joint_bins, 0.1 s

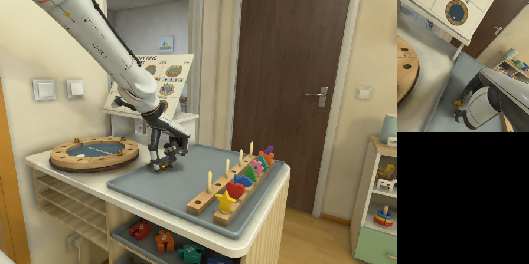R joints -8 10 118 -29 23 30, 626 79 31, -5 3 -100, 99 -14 -5, 19, tips 21 38 177, 22 95 179, 9 62 102, -14 57 93, -30 57 83. Torso joints 387. Base. Camera 53 -385 326, 84 49 -24, 51 -86 4

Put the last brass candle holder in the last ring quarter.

132 128 129 158 123 100 35 128 128 128 128 128 128 128 128 129 128 128 128 128 128 128 128 128 128 128
